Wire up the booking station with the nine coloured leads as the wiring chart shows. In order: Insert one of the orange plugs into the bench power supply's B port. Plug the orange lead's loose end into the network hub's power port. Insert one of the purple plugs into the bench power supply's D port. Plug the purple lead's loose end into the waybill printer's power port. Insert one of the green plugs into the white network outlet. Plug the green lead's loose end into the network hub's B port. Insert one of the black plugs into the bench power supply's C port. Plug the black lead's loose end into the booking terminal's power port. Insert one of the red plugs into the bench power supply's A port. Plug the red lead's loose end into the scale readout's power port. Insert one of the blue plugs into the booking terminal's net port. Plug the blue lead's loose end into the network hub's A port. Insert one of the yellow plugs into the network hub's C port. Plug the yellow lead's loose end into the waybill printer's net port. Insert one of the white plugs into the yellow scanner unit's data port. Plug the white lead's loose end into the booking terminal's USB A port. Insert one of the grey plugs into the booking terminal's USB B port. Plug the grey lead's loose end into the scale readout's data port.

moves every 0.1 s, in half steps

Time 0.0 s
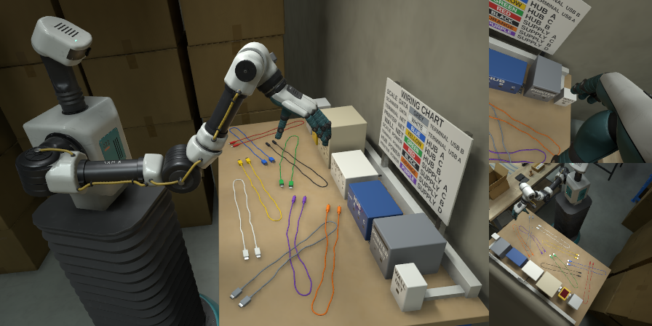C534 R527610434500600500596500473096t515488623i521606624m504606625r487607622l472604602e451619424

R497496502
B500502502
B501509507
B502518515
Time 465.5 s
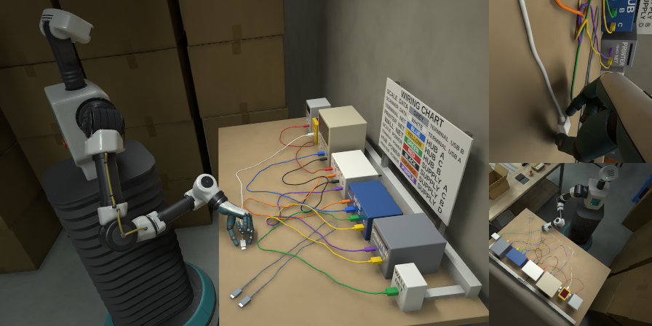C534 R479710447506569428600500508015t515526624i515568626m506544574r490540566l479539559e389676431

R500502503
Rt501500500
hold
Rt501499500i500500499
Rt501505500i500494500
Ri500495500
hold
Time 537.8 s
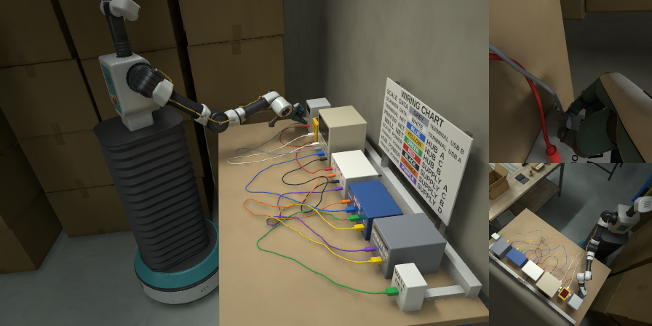C534 R558702642573568508490499599002t516535624i516559626m507545563r490543556l478542551e452665589

hold
Rt503527488i505471486
Rt501510497i502489497
Rt500499500i500501500
Rt500497500i499503500
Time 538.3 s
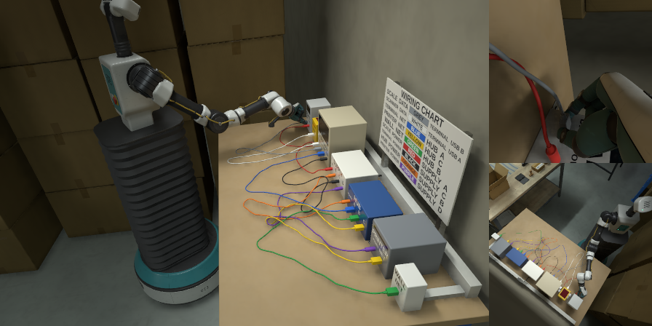C534 R558702641573568508490499600005t515533624i516562627m507545563r490543556l478542551e452665589

Rt500495500i499504499
Rt500493500i499504499m500499505r500498504l500498504
Rt500496500i499503498m500499504r500499504l500499503
Ri500501499m499499508r500498507l501498506
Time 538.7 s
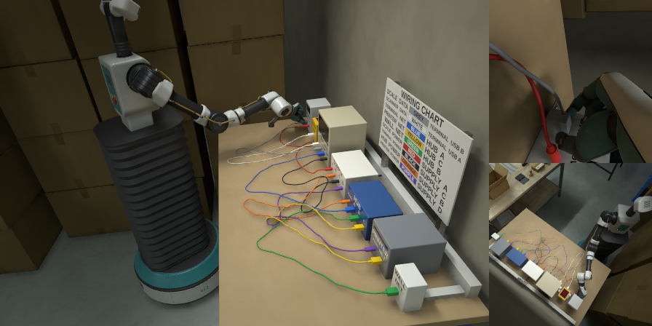C534 R558702641573568508490499600012t515527624i515566625m507544567r490542559l478540554e452665589

Rt500501500r500499504
Rm499501504r500500503l500500503
Rm500500502r500500502l500500502
Ri500499500m500500502r500500502l500500502
Rm500500502r500500502
Rm500500502r500500502
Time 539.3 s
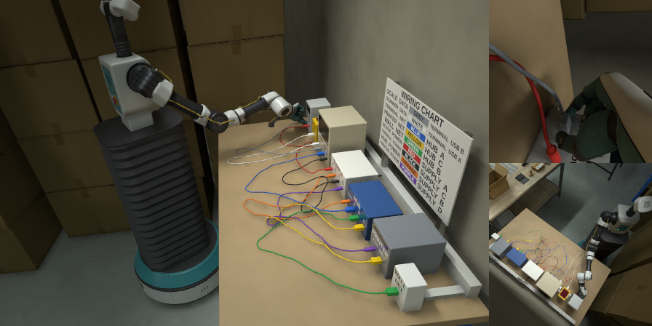C534 R558702641573568508490499600011t515528624i515566625m506543573r490541565l478539559e452665589

R494486499t500486500i500513500r500499501
R487468500t500485500i500514500
R472450497
R451440496
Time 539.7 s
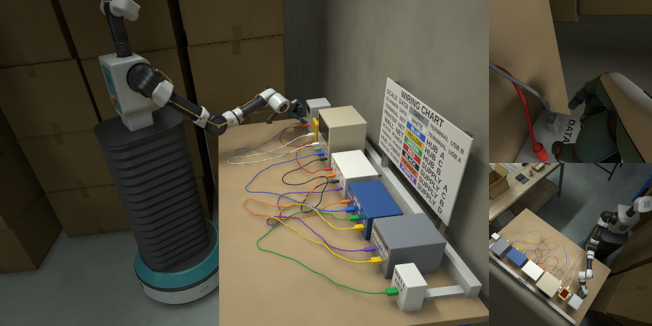C534 R554695641573568508490499600032t515514624i515580625m506543574r490540566l478539559e450667588

R425440496
R407450495
R395460494
R393466493
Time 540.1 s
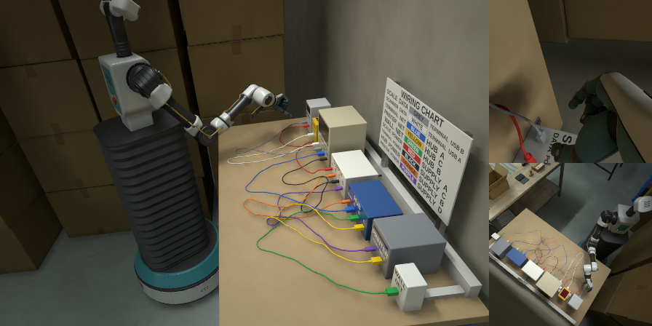C534 R536686640573567508490499600033t515513624i515580625m506543574r490540566l478539559e438677584

R395468494
R403472493498500501500
R419476495
R438480496
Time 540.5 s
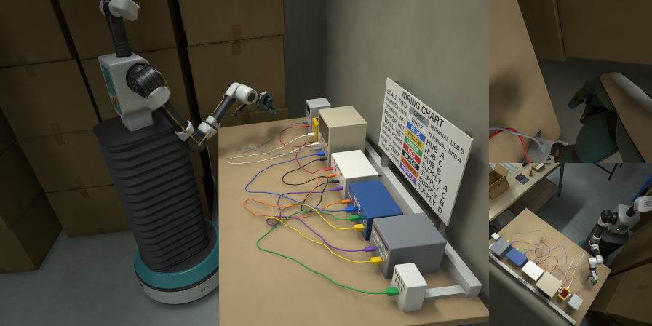C534 R518681638573568508490500600033t515513624i515580625m506543574r490540566l478539559e425684584

R460486498
hold
hold
R498498501
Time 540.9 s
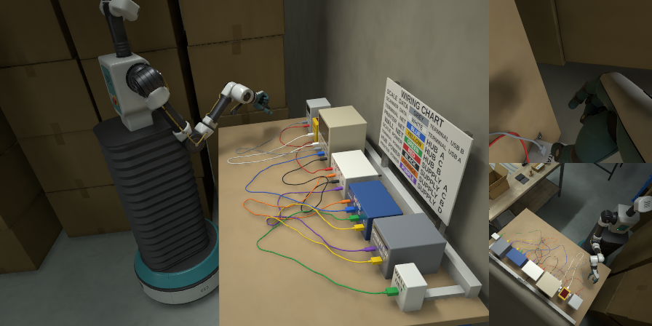C534 R515680638573568507490500600033t515513624i515580625m506543574r490540566l478539559e421685585

hold
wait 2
R497496502
hold
R497496502
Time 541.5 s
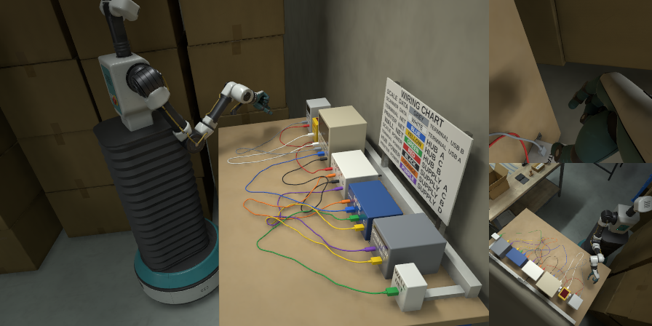C534 R514680638573568507490500600033t515513624i515580625m506543574r490540566l478539559e421685585

hold
hold
hold
hold
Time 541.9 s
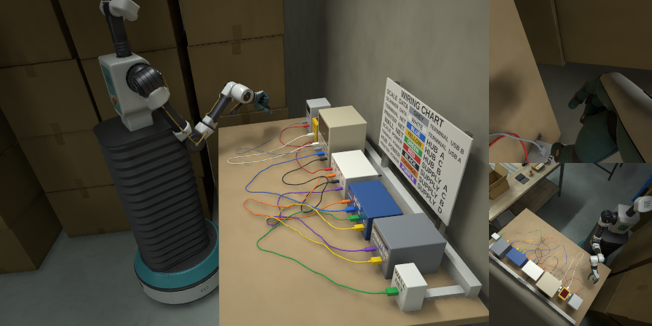C534 R514680638573568507490500600033t515513624i515580625m506543574r490540566l478539559e421685586

hold
hold
hold
hold
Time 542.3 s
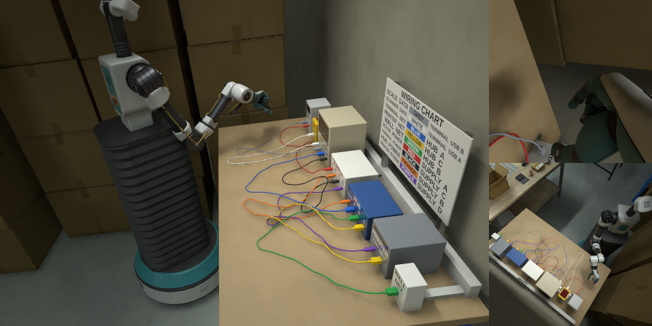C534 R514680638573568507490500600033t515513624i515580625m506543574r490540566l478539559e421685586

done
